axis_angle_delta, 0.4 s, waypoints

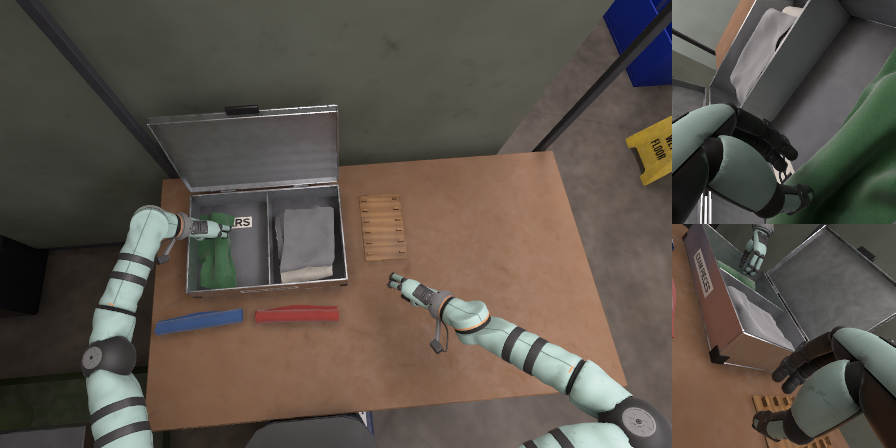R 456 -240 962, 24 24 -94, 67 66 34, 28, tips 13 19 104, 18 60 105, 3 59 105. L 651 216 909, 17 1 -99, -6 100 0, 24, tips 13 -21 104, 18 -57 105, 3 -57 105. Base. Camera 298 -72 1891, 34 -3 -94, -9 -100 0

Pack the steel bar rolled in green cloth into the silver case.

right position: 0.0 0.0 0.0; gripper: 2.8; thumb: 0.0 -0.1 0.0; index: 0.0 0.0 0.0; middle: 0.0 0.0 0.0
left position: -1.6 0.5 -0.1; rotation: 0.00 0.88 -0.48 4.9; gripper: 1.1; thumb: 0.0 -0.6 0.0; index: 0.0 0.8 0.0; middle: 0.0 0.8 0.0
base: 0.0 0.0 0.0
